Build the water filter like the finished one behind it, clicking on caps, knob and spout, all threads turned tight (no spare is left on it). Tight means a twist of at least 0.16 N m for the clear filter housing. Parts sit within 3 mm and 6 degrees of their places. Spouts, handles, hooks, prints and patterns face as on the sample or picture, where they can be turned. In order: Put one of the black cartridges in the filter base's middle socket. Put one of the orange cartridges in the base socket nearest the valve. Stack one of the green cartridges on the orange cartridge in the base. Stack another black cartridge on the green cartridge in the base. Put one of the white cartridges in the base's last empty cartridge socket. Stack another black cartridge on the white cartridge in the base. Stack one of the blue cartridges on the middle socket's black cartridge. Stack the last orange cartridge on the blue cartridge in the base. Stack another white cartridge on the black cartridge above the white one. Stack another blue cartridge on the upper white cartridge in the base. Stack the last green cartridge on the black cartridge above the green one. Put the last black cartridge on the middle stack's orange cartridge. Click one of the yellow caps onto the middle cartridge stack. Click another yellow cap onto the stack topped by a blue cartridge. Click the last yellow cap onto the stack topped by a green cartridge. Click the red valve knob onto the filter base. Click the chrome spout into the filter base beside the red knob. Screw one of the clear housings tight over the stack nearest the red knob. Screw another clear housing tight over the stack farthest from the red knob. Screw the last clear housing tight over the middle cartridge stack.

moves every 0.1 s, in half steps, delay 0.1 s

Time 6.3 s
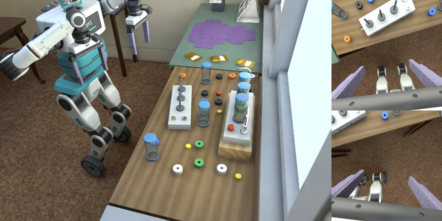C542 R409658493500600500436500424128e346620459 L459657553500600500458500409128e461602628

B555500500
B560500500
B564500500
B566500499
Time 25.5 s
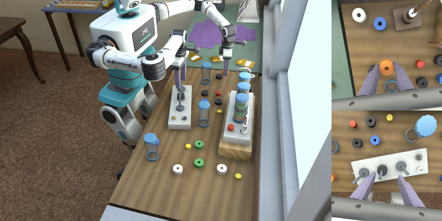C542 R506697524500600500457501410064e479628455 L573719574501600500480501402041e541635640

R514484398499508502500 L427456433
R514500394500508500500 L427456433
R513512396500508500500 L427456433e515474451
R513520396498508499500 L427454433
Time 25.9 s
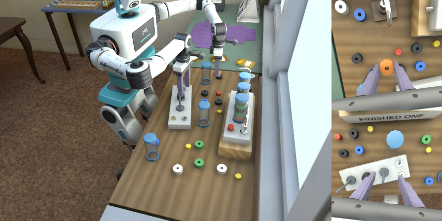C542 R509694501500600501452501412064e467626441 L557709559501600500480500402041e544631634

R512526397497508501500 L429454434
R513532400499508502500 L426458435
R512540402498508499500 L425464432
R511544404498508499500 L424470430
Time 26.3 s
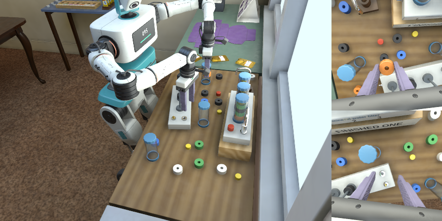C542 R513700479500600501447500415064e455631432 L541699544500600500480500402041e547626621

R512544402498508499500 L422476430e501474419
R513546405498508499500 L421482428e496478411
R513546405498508499500 L421490428e490486408
R513546405498508499500 L421496428e486494408
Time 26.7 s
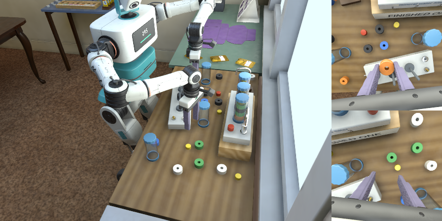C542 R515710458500600500442500419064e447636428 L524695529500600501480501402041e547621602

R511544404498508499500 L423498429
R512544406500508500500 L429502437
R512544406500508500500 L442506448
R512542418498506499500 L461510463
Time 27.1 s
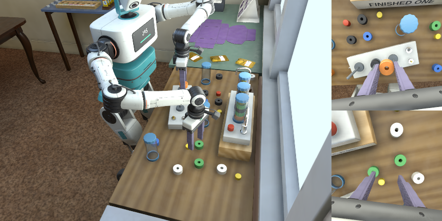C542 R518720437499600501437500423064e444640427 L508695514500600501480501402041e543620582

R508538434496504498500 L477510479
R507528458498504499500 L490506493
R503520477
R503510490 L500500500
